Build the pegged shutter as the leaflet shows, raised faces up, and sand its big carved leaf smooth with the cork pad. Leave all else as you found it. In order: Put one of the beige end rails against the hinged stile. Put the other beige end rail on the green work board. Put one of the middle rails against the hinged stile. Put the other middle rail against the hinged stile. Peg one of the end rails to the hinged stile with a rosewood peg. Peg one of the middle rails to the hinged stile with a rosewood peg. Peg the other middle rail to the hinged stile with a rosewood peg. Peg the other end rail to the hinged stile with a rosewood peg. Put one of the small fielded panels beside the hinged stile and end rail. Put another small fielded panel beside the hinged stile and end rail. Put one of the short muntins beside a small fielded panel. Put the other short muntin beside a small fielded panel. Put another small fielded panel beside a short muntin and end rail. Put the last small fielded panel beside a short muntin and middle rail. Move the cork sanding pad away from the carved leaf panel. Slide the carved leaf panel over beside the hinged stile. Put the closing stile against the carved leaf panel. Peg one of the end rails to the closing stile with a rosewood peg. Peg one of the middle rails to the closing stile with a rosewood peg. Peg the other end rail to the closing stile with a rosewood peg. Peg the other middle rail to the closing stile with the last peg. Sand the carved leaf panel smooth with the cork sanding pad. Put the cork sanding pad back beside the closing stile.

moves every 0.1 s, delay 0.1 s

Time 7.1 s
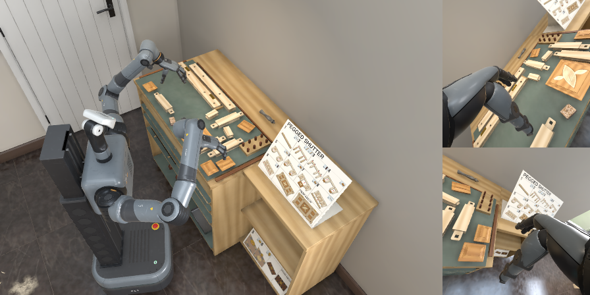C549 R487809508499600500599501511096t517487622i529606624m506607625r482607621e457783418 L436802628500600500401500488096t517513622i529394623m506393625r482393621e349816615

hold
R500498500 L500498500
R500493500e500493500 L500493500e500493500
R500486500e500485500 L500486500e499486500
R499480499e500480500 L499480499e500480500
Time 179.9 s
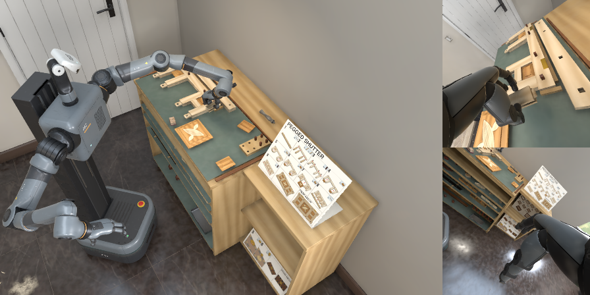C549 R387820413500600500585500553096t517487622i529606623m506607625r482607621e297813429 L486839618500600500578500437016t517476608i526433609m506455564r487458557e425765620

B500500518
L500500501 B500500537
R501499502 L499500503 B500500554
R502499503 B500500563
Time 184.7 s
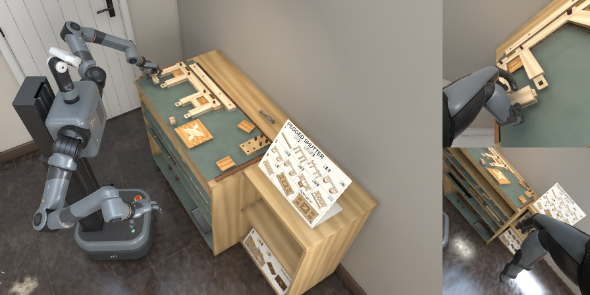C549 R419820434500600500568500573096t517487622i529606623m506607625r482607621e328813426 L396849694500600500423500437016t517476608i526433609m506455563r486457556e310747656

hold
hold
hold
hold
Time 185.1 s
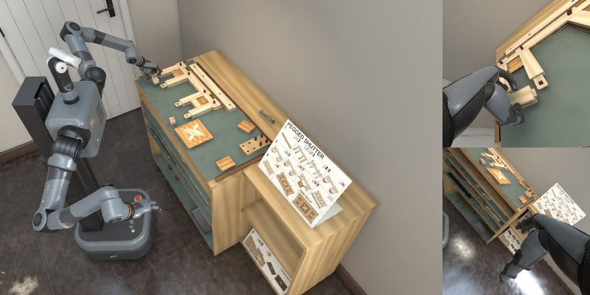C549 R419820434500600500568500573096t517487622i529606623m506607625r482607621e328813426 L396849694500600500423500437016t517476608i526433609m506455563r486457556e310747656

L500507499498499499500e507497503
L501513500497497499500e515496507
L501515501e515498507
L501513500
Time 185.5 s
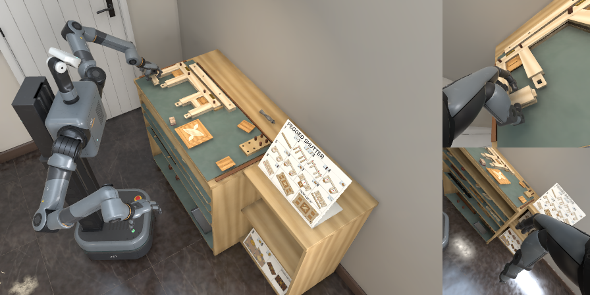C549 R419820434500600500568500573096t517487622i529606623m506607625r482607621e328813426 L396851693501600497424499435016t517476608i526433609m506455563r486457556e313746657

L500509499
L500505500500501500500
L506503504500503500500
L513502508500505500500
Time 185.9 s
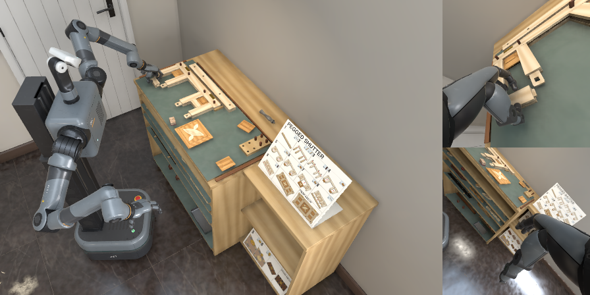C549 R419820434500600500568500573096t517487622i529606623m506607625r482607621e328813426 L396856694501600497424499435016t517476608i526433609m506455563r486457556e316747659

L515502510500505500500
L512501508500504500500
L507501505
L502501502500501500500
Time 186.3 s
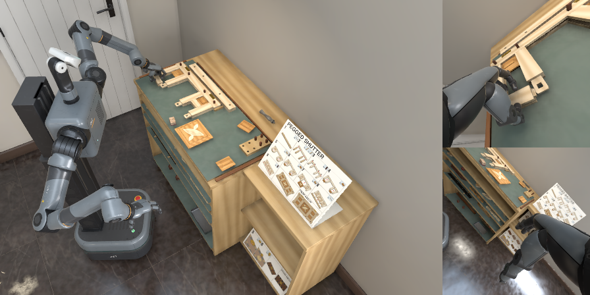C549 R419820434500600500568500573096t517487622i529606623m506607625r482607621e328813426 L401856697501600497420499440016t517476608i526433609m506455563r486457556e319749662

hold
hold
hold
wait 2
L502502502500501501500
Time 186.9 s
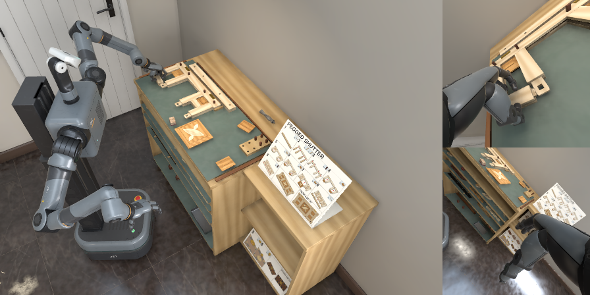C549 R419820434500600500568500573096t517487622i529606623m506607625r482607621e328813426 L402856697501600497419499441016t517476608i526433609m506455563r486457556e319750662

L503502504
L502502504500500501500t502493498
L501502503500499501500
L501502503500498500500
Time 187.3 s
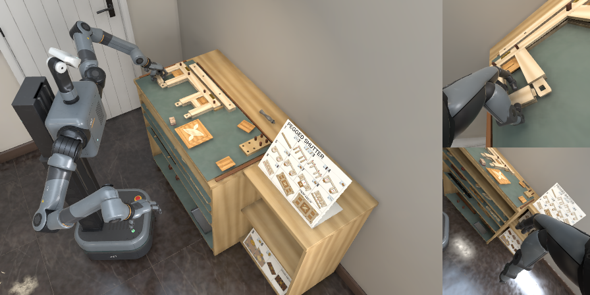C549 R419820433500600500568500573096t517487622i529606623m506607625r482607621e328813426 L403856698500600497419498442016t517476608i526433609m506455563r486457556e320750662

L503502503500498500500
L505502504500497500500
L507502504500497500500
L505502503500498501500
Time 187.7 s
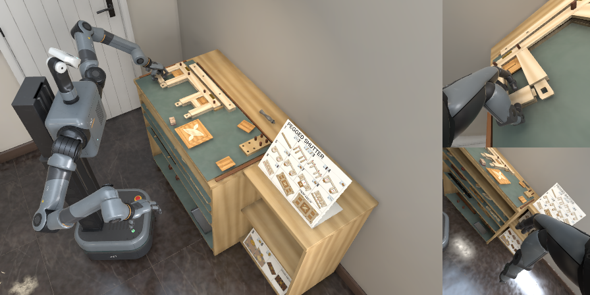C549 R419820433500600500568500573096t517487622i529606623m506607625r482607621e328813426 L404856699500600497421498439016t517476608i526433609m506455563r486457556e322750663

hold
hold
hold
hold
L507502504500498500500
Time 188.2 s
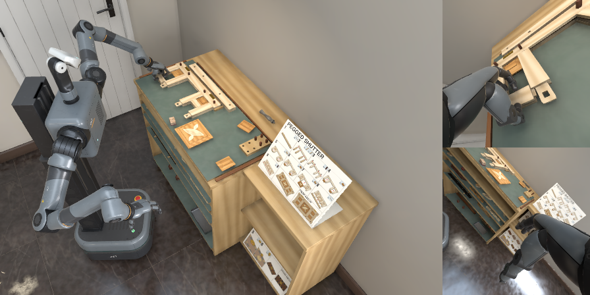C549 R419820433500600500568500573096t517487622i529606623m506607625r482607621e328813426 L405856700500600497422498438016t517476608i526433609m506455563r486457556e323750663

L514503507500497501500
L520503511
L524503514
L526503516
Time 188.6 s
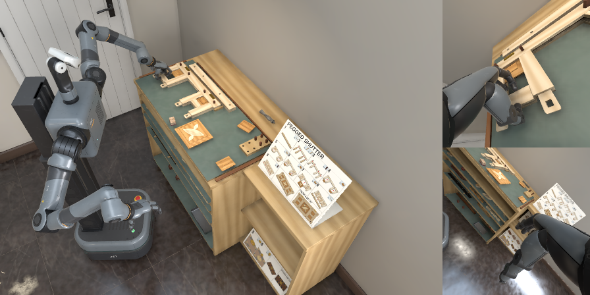C549 R419820433500600500568500573096t517487622i529606623m506607625r482607621e328813426 L410856702499600497424497435016t517477608i526433609m506455563r486457556e328751665

L525503516
L519503512
L513503508
L507502504
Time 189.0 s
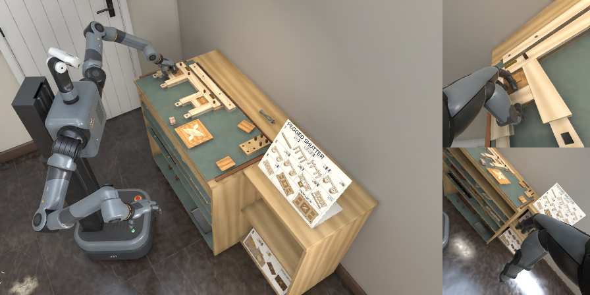C549 R419820433500600500568500573096t517487622i529606623m506607625r482607621e328813426 L420856708499600497424497436016t517477608i526433609m506455563r486457556e336754668

hold
L501503501
hold
hold
hold
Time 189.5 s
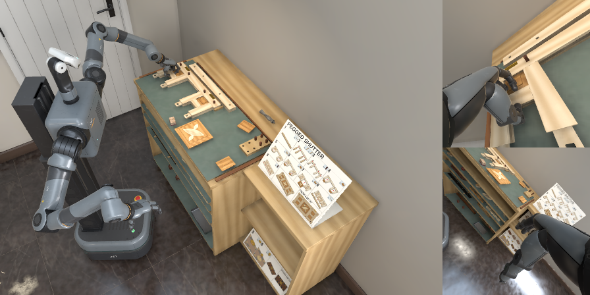C549 R419820433500600500568500573096t517487622i529606623m506607625r482607621e328813426 L421856709499600497424497435016t517477608i526433609m506455563r486457556e338755668

hold
L500502501t501496499i499504499
L500501501t499500500i500501500
L500500501t500501500i500499500
L500496500t500502500i500498500
L499482500t500503500i500497500
L499467500t500502500i500496500m500501504r500501504
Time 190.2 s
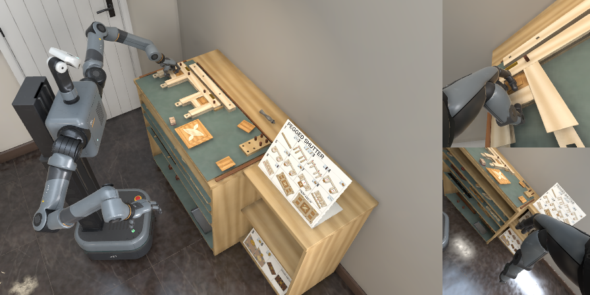C549 R419820434500600500568500573096t517487622i529606623m506607625r482607621e328813426 L422855709499600497424497436017t517478608i526432609m506455563r486457556e337755668

L499462500m500500506r500503506e479495495
L500467500m500500506r500503507
L500481500m500500506r500501506
Lm500500505r500500504
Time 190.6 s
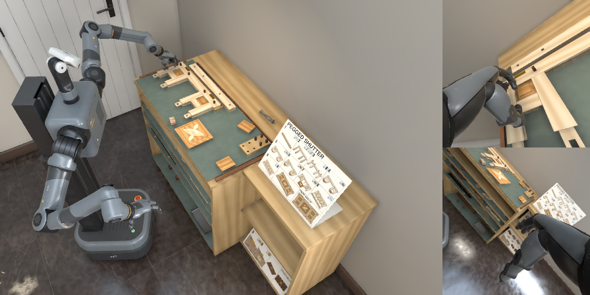C549 R419820433500600500568500573096t517487622i529606623m506607625r482607621e328813426 L421841709499600497424498436021t517480608i526428609m506455569r487460562e330752666

L501500500m500501504r500499503
Lt500499499
Lm500500501r500500501
hold
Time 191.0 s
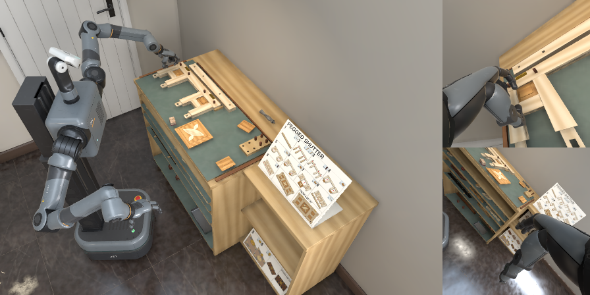C549 R419820434500600500568500573096t517487622i529606623m506607625r482607621e328813426 L421839710499600497424497436020t517479608i526428609m506457574r487459566e329752666

B500500502
B499500507
B499500515
B499500524
L498500501 B498500533
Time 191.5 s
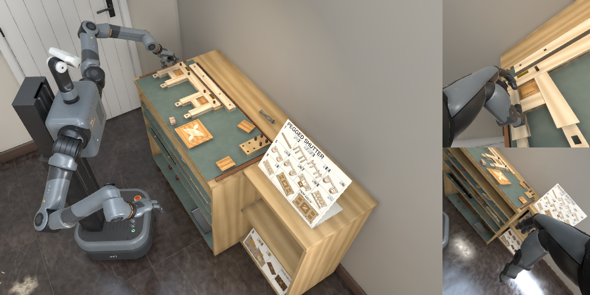C549 R421820435500600500567500574096t517487622i529606623m506607625r482607621e330813426 L418839711499600497425497434020t517479607i526428609m506456575r487460567e327752666

R501500501 B497500540
B497500546
B496500552
B496500558
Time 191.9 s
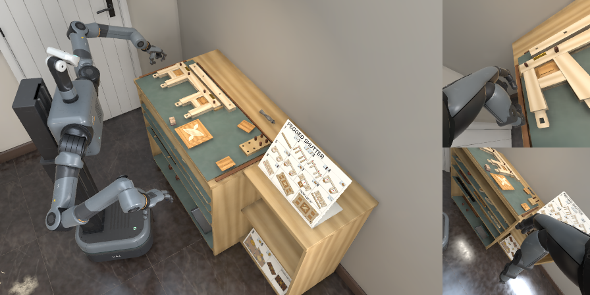C549 R434820449500600500556500583096t517487622i529606623m506607625r482607621e347813428 L393839722499600497434497425020t517479607i526428609m506456575r487460567e306752665

L499499500 B495500563
R500499501 B495500569
L499500500 B495500573
B495500578
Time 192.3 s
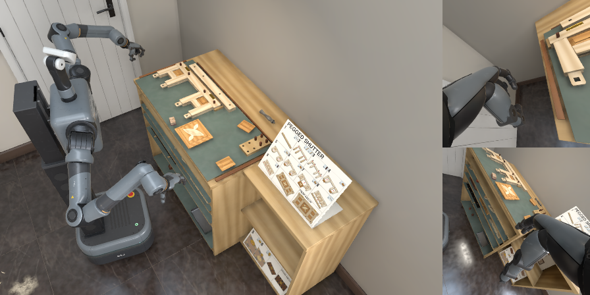C549 R446820469500600500542500591096t517487622i529606623m506607625r482607621e362813432 L361839731500600497448497415020t517479607i526428609m506456575r487460567e287752661

B494500581
R500500500 L499500500 B494500583
R500500500 B494500584
B494500585
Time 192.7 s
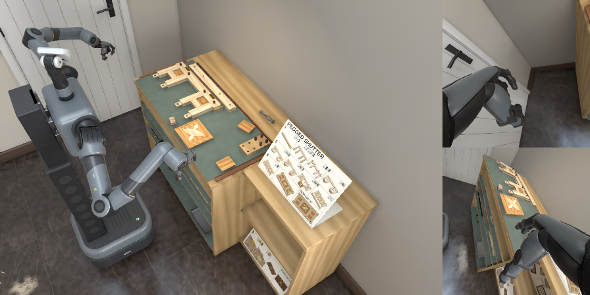C549 R458820500500600500519500598096t517487622i529606623m506607625r482607621e385813444 L313840734501600497469497405020t517479607i526428609m506456575r487460567e258752648

B494500586
B494500585
B494500582
B494500580
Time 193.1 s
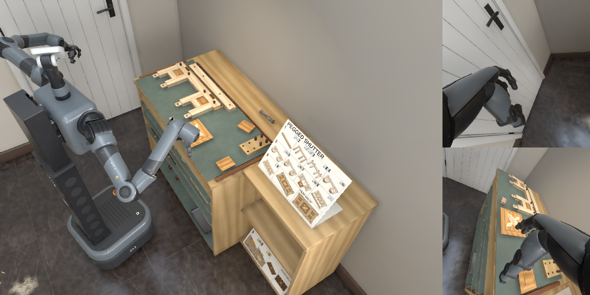C549 R462820534500600500494500600096t517487622i529606623m506607625r482607621e405813462 L263840725502600497494497400020t517479607i526428609m506456575r487460567e231752628

B494500578
B494500573
B495500568
R500500499 B496500563
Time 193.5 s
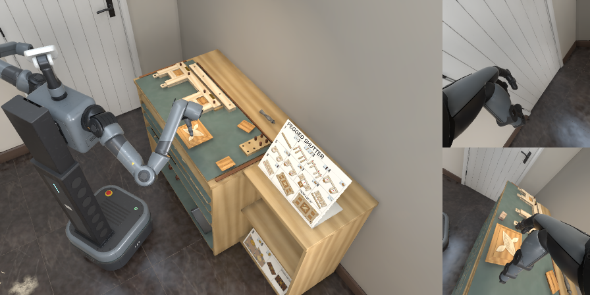C549 R458820566500600500471500596096t517487622i529606623m506607625r482607621e419813482 L221840706502600498517497401020t517479607i526428609m506456575r487460567e212752604

L501499501 B496500557
B496500551
L501500500 B496500543
L501500500 B497500536
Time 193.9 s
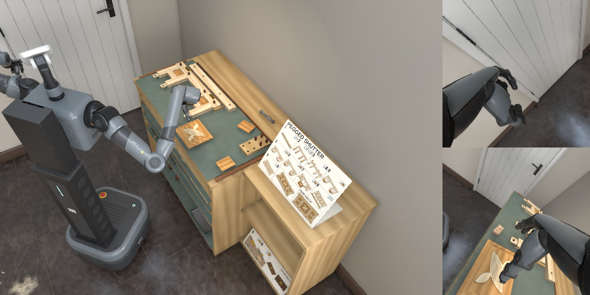C549 R451820588500600500455500589096t517487622i529606623m506607625r482607621e426813500 L193839686503600498534497406020t517479607i526428609m506456575r487460567e202752584

R501500499 B498500529
L501500501 B498500521
B499500512
R501500499 L501500501
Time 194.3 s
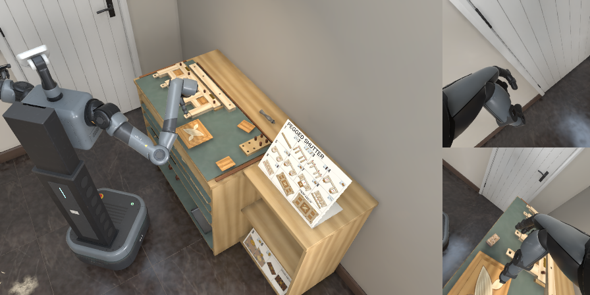C549 R445820599500600500447500585096t517487622i529606623m506607625r482607621e429813509 L179839673503600498542497409020t517479607i526428609m506456575r487460567e197752573

hold
hold
hold
R499500499
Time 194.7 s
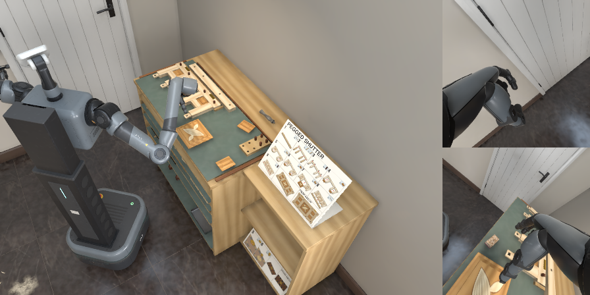C549 R445820600500600500447500585096t517487622i529606623m506607625r482607621e429813510 L179839672503600498543497410020t517479607i526428609m506456575r487460567e197752572

hold
hold
hold
Rm500499500
Rm500485500r501492501
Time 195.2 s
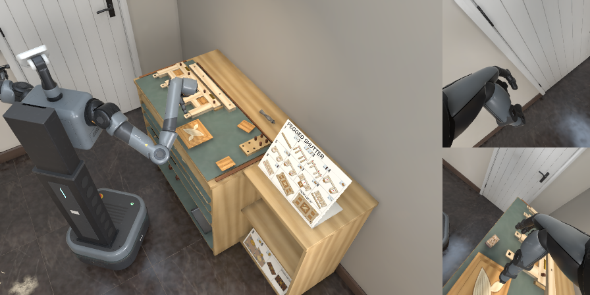C549 R445820600500600500447500585096t517487622i529606623m506607625r482607621e429813510 L179839673503600498543497410020t517479607i526428609m506456575r487460567e197752572

Rm500453486r503463497
Ri500499500m500445466r505438472
Rm500458455r504447451
Rm500482465r501473456
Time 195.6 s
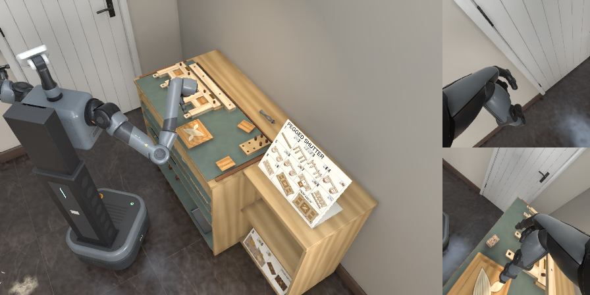C549 R445820600500600500447500585080t517487622i529606624m506562610r486567616e429813510 L179839673503600498543497410020t517479607i526428609m506456575r487460567e197752572

Rr500494476
hold
Rr500500495
R506502493t500505502i499489502r500501496 L502499499500496500500
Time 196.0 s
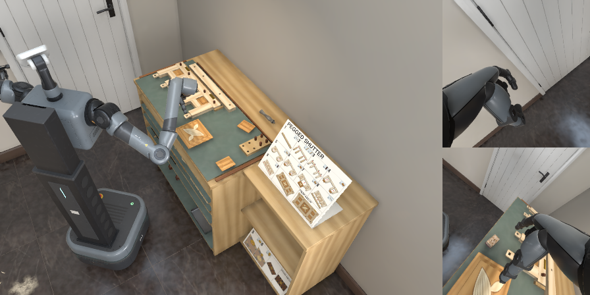C549 R445820600500600500447500585071t517487622i529605623m506544575r487539571e429813510 L179839673503600498543497410020t517479607i526428609m506456575r487460567e197752572

R517506481500501500500t500511502i499484500 L505498498500488500500
R526510470500502500500t500511501i499485497 L507497496500482500500
R532512464500503500500t500511500i499489491 L508496496500481500500
R535513461500503500500t500509495i499489485 L508496496500481500500
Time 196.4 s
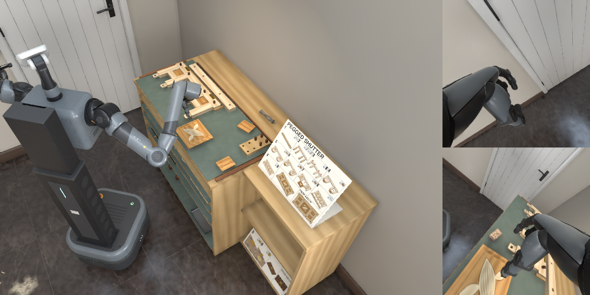C549 R451823593500600500448500585053t517497624i527589624m506544575r487540567e426814506 L180839672503600499556497417020t517479607i526428609m506456575r487460567e198751572

R535512461500503500500t500512488i499489488e493493483 L508497497499480500500
R534512462499503500500t500512485i499489494e496485480 L507497497499480500500
R534512461499503499500t500511489i499494499e497488486 L507497497500481500500
R534512461499503499500t500510495i500495500e498494493 L508497497500481500500
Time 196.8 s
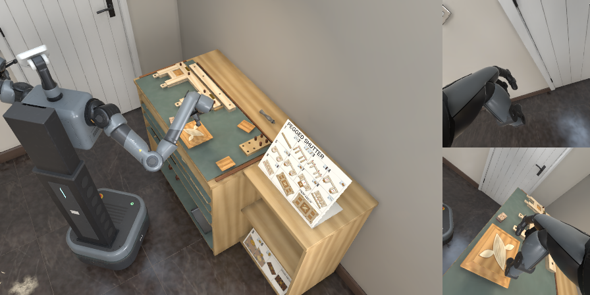C549 R466828576500600501452499588031t517512613i527575609m506544575r487540567e423812499 L184837670504600500578497437020t517479607i526428609m506456575r487460567e198750574

R535513461499503500500t500501500i500497499e500494495 L508497497499481500500
R535513461499503500500t500507498i499490497m500500497r500500498e503484491 L508497497499481500500
R534512462500502500500t500503499i500499500m500500499r500500499e505482493 L508497497500481500500
R535512461500503499500t500504499e507486499 L508497497500480500500
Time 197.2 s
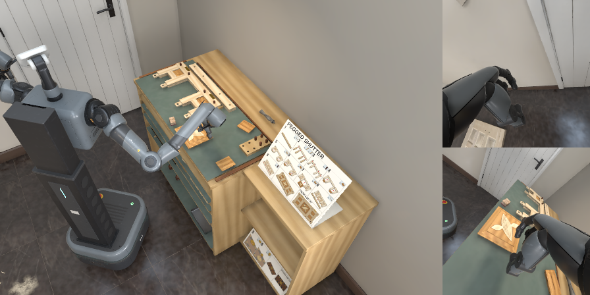C549 R481834559499600500456500590020t517519609i526568608m506544574r487540567e423808496 L187836669504600500592497461020t517479607i526428609m506456575r487460567e198751577

R535513461500503499500m500500502r500500501 L508497497499481500500
R534513462499503499500m500500501 L507497497499481500500
R534512462499503500500 L507497497499481500500
R529514468 L508497497500481500500
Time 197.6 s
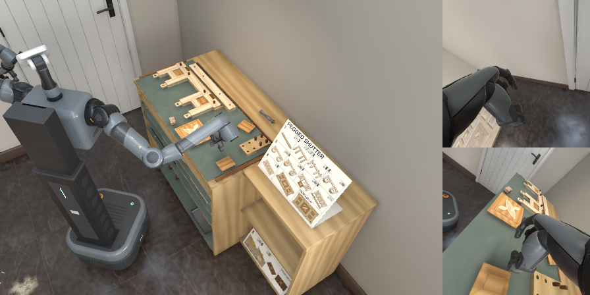C549 R497839542500600501460499591016t517523608i526569609m506544575r487540567e427803497 L190835667503600501599497490020t517479607i526428609m506456575r487460567e198752582

R519519478499501499500 L508497497500481500500
R511516489 L508498497499481500500
R504508497 L508498497499481500500
L507497497499481500500
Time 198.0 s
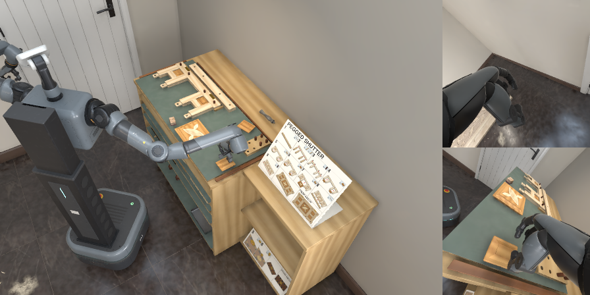C549 R506846532500600501462499592016t517523608i526569609m506544575r487540567e432800503 L194833666503600502598497518020t517479607i526428609m506456575r487460567e199754588

L507497496500481500500
L507497496500481500500
L507497496499481500500
L508498497499481500500
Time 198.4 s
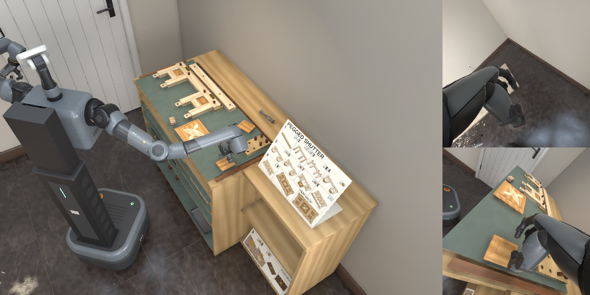C549 R506846532500600500461500592016t517523608i526569609m506544575r487540567e432800503 L197832664502600503589497546020t517479607i526428609m506456575r487460567e200755593

R500500500 L507498497500481500500
L507497497500482499500
L507497497500481499500
L508497497499481500500
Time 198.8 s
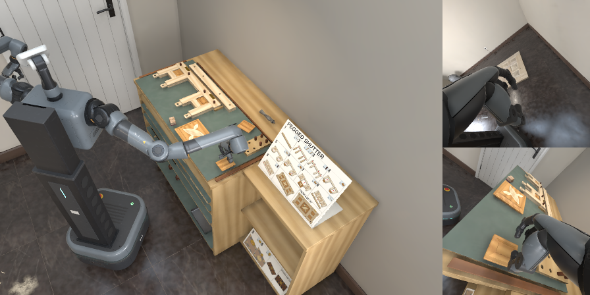C549 R506846532500600500462500592016t517523608i526569609m506544575r487540567e432800503 L200831663502600503572497569020t517479607i526428609m506456575r487460567e201757597

L508497497499481500500
L507497497500481500500
L507497496500481500500
L507497496500481499500
